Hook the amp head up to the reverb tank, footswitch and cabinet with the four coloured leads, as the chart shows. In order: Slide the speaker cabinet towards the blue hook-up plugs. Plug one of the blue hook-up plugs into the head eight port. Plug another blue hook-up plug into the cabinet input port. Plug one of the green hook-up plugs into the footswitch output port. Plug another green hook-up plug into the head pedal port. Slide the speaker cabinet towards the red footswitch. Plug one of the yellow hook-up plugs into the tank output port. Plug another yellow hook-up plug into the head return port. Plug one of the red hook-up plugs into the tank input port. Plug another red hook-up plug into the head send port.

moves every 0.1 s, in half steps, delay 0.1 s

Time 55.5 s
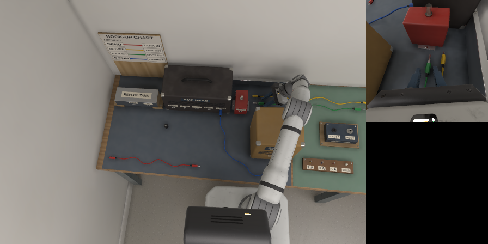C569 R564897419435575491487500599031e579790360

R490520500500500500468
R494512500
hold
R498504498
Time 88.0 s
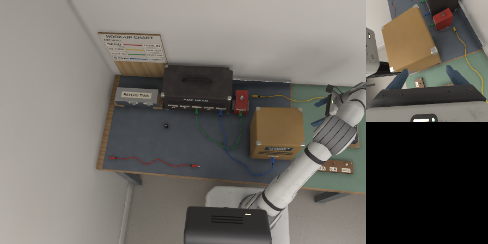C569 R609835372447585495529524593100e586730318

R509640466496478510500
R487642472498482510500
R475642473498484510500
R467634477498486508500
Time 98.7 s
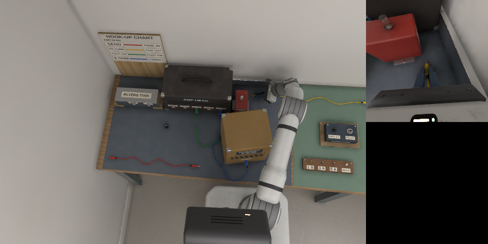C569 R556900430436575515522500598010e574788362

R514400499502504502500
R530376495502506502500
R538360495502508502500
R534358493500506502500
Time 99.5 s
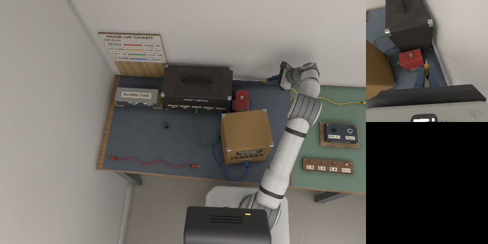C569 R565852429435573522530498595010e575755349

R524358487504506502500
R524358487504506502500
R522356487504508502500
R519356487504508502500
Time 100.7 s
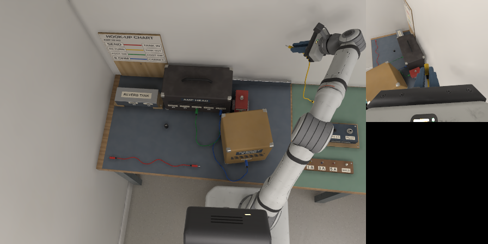C569 R576767421439568541545488588010e568721317

R498406490506506500500
R496434494506504500500
R496466498
hold
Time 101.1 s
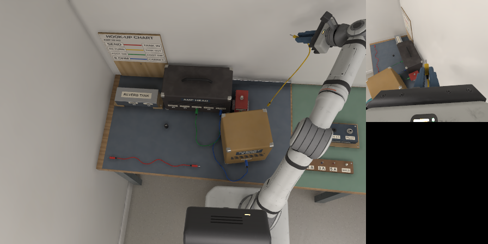C569 R575749420441566546549484586010e565718312

hold
hold
hold
hold
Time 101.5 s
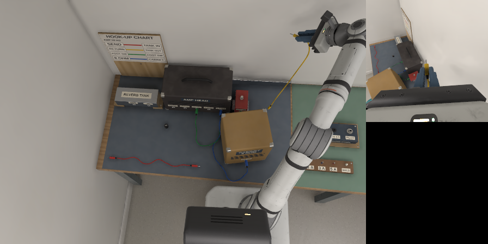C569 R575749420440566546549484586010e565718311

hold
hold
hold
hold
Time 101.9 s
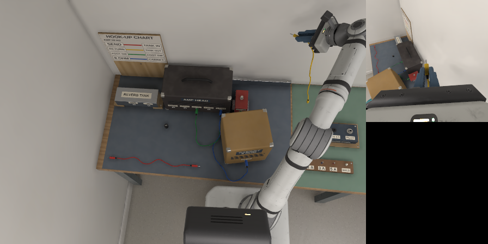C569 R575749420440566546549484586010e565718311

hold
hold
hold
hold
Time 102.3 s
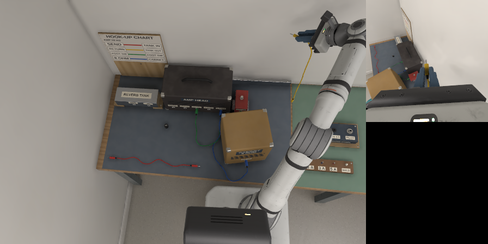C569 R575749420440566546549484586010e565718311

R500494500
R498470498502502500500
R494440496504504500500
R488402490508508500500
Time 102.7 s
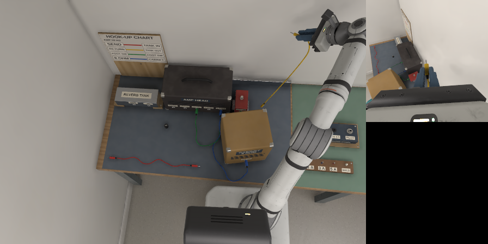C569 R575746420441565547549483585010e565718311

R483374483510508498500
R477358479512510498500
R473358475512510500500
R469362469512510500500
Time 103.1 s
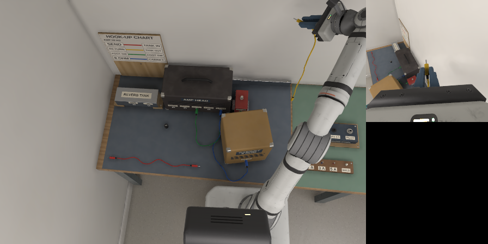C569 R571721416444562555554477581010e563715308

R467364461510510500500
R464368449510510500500
R458376440508510502500
R451384430508508502500
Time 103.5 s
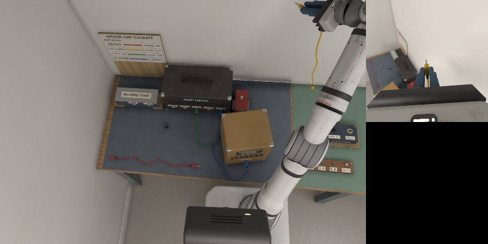C569 R565694408448558563560472575010e560713304

R443394422504508502500
R433406415502506504500
R421422411498504506500
R407440409492502506500
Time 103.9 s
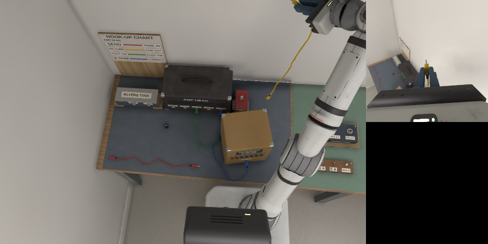C569 R553674392450555567564472571010e555710297

R393458410488498506500
R381478416484494507500
R375492423482492509500
R370508435480492511500
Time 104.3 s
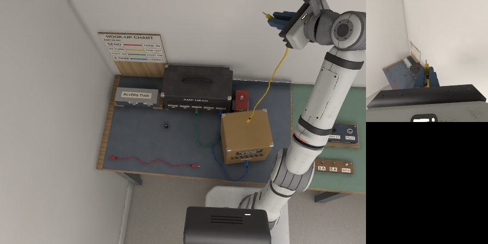C569 R531666374447559561564481574010e547707287

R366520447480490513500
R361534465480488513500
R363544477481488513500
R366558489481490513500
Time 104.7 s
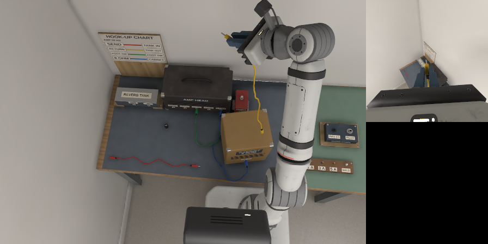C569 R504671364438562549560497580010e541705276

R372570493483492513500
R384586498485496513500
R396600502485500513500
R412614505487504514500
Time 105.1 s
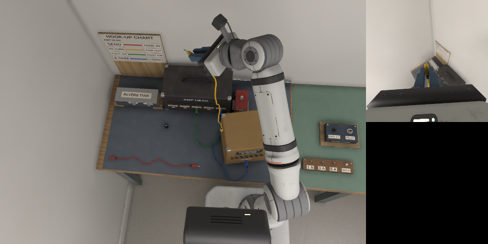C569 R480686362431561539556511582010e541705268

R424624507490506512500
R436632510490508512500
R446634512492510512500
R451638514492512512500
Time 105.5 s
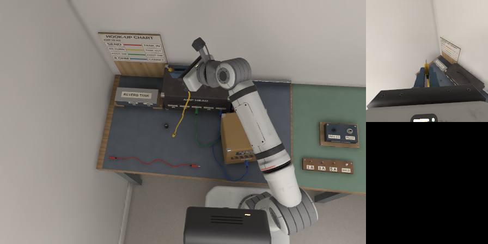C569 R465710363428558538559522578010e544705261

R454638512494514512500
R450636510494514510500
R444634508494516510500
R434628510494516508500
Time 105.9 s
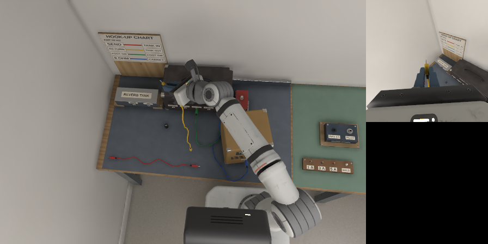C569 R455737365427555542563530571010e545705260

R426622511492514508500
R413614515492514508500
R405610517492514506500
R399604514492516504500
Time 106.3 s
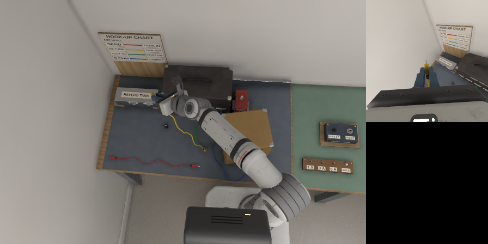C569 R440762367429553547569537562010e540705269

R397600514492516504500
R395596516494518502500
R395596518494518500500
R397594518494518500500
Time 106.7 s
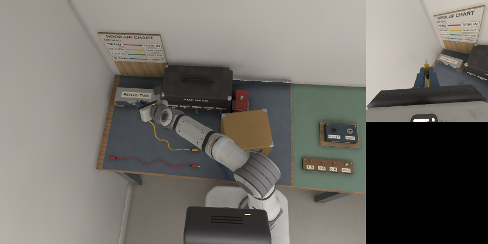C569 R420782370435555552575541552010e524707284

R399592520494518500500
R401592522494518500500
R403594524494518500500
R407598527496518500500
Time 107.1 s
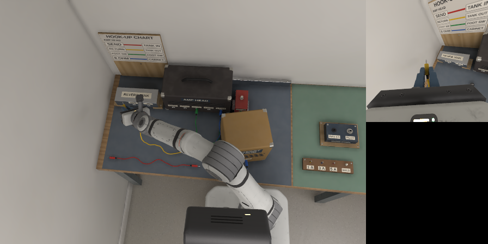C569 R400802374442558557581542540010e503716295

R411600529496518500500
R415602531496520500500
R419606531496520500500
R427612531496520498500
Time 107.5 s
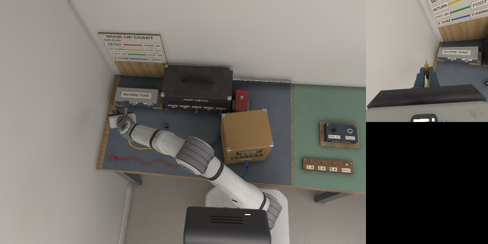C569 R383822379451561563587542527010e482732304

R437616534496520498500
R451620536496520500500
R465626539496520500500
R489630540496520496500
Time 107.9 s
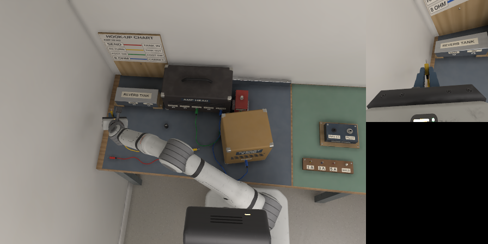C569 R372847385461564567590541513010e465754310

R511630538494520492500
R535626541494518492500
R551622540492518490500
R557610536492516490500
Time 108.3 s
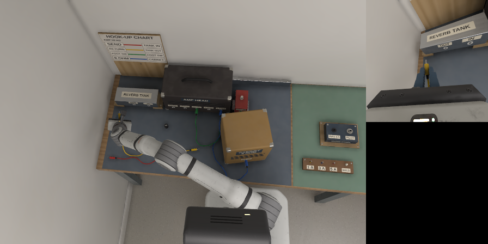C569 R375873392474568569593536500010e457776316

R555592530494514490500
R539558533
R521526537
R507504528
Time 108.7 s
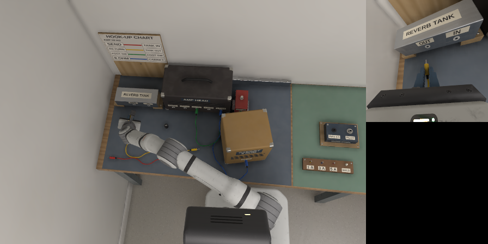C569 R384889399484571568595530491010e456788321

R502498512500500500500
hold
hold
hold
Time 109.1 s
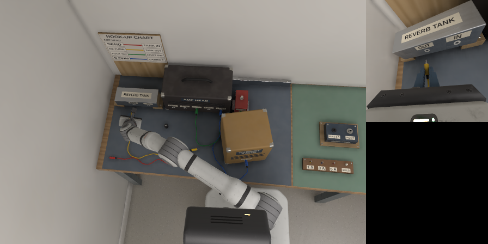C569 R385889402484571568595530491010e457790323

R502500502
R502500506
R504500510
R504500512
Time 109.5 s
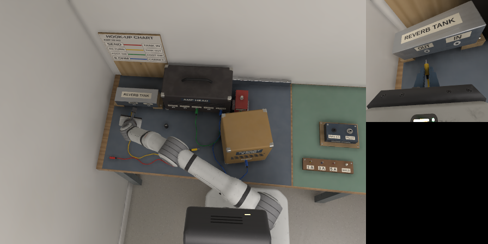C569 R385889403484571568595530491010e457791323

R504502512
R504502512
R504502512
R504500512
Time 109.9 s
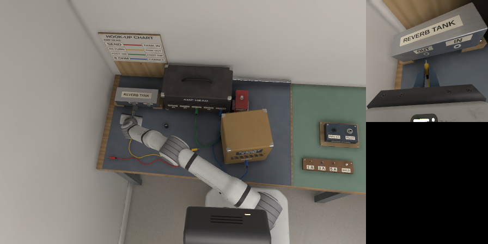C569 R386889405484572568595530491010e458792325

R504500510
R504500510
R504500512
R504500512
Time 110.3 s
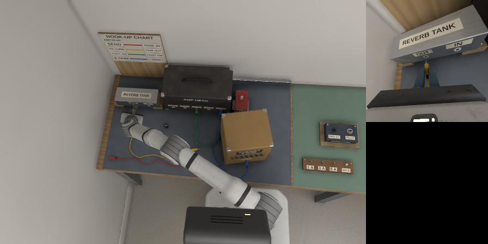C569 R386890407484572568595530491010e459793326

R502498512
R502498512
R501498514
R502500512
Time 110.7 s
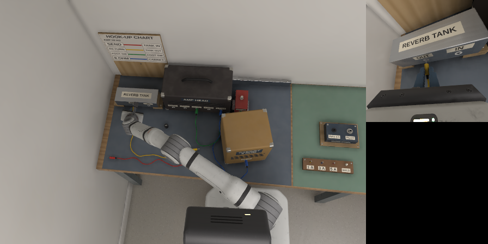C569 R387890410484572568595530491010e459794327

R503498514500502500500
R503498516
R503500518
R503500518
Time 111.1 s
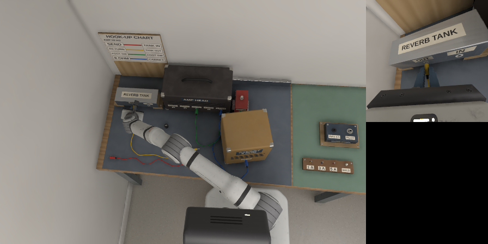C569 R387890411484572567595530491010e460795328

R503500522
R505500526
R505500528
R505500526
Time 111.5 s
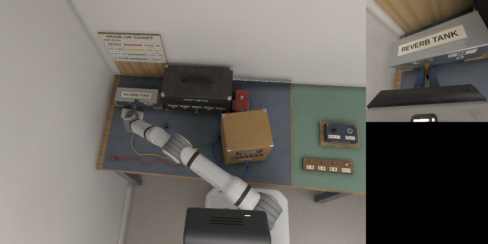C569 R387890413484573567595530491011e460797329

R507498530
R500502502500500500500
R502500502502502500500
hold
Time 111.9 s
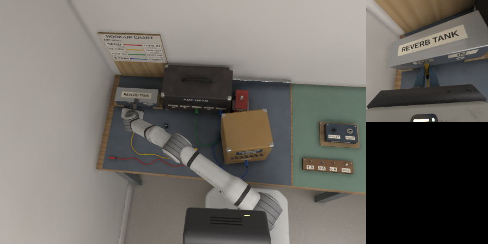C569 R387890413484573566595530490010e460797329

hold
hold
hold
R502498500502500498500
